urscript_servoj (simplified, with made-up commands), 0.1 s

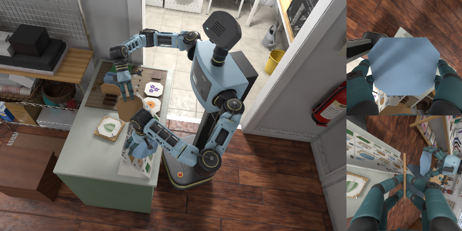R joints 68 43 -56 101 -76 75 143, 481 -42 1220, 0 71 -71, 0 71 71, 0, tips 19 -6 131, 19 8 131, -19 8 131, -19 -7 130. L joints 86 49 -79 104 -91 98 65, 472 195 1153, 0 0 -100, 98 17 0, 112, tips 19 72 128, 19 -74 127, -19 -73 127, -19 73 128. Torso joints 850. Base. Camera 580 679 2142, -25 -50 -83, -94 32 9
right: servoj([1.1907, 0.7461, -0.9736, 1.7675, -1.3184, 1.3076, 2.4951])
right: rq_move(255)
right: set_thumb([0.019, -0.006, 0.131])
right: set_index([0.019, 0.008, 0.131])
right: set_middle([-0.019, 0.008, 0.131])
right: set_ring([-0.019, -0.007, 0.130])
left: servoj([1.4961, 0.8498, -1.3710, 1.8129, -1.5866, 1.7174, 1.1313])
left: rq_move(0)
left: set_thumb([0.019, 0.072, 0.128])
left: set_index([0.019, -0.074, 0.127])
left: set_middle([-0.019, -0.073, 0.127])
left: set_ring([-0.019, 0.073, 0.128])
set_torso([0.850])
set_base([0.000, 0.000, 0.0000])

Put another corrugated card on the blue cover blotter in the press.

right: servoj([1.1893, 0.7489, -0.9721, 1.7679, -1.3163, 1.3077, 2.4924])
right: set_thumb([0.019, 0.007, 0.124])
right: set_index([0.019, -0.014, 0.119])
right: set_middle([-0.019, -0.013, 0.119])
right: set_ring([-0.019, 0.011, 0.120])
left: servoj([1.4969, 0.8465, -1.3713, 1.8120, -1.5868, 1.7186, 1.1338])
left: set_thumb([0.019, 0.067, 0.130])
left: set_index([0.019, -0.069, 0.129])
left: set_middle([-0.019, -0.063, 0.131])
left: set_ring([-0.019, 0.066, 0.130])
set_base([0.000, -0.002, -0.0319])
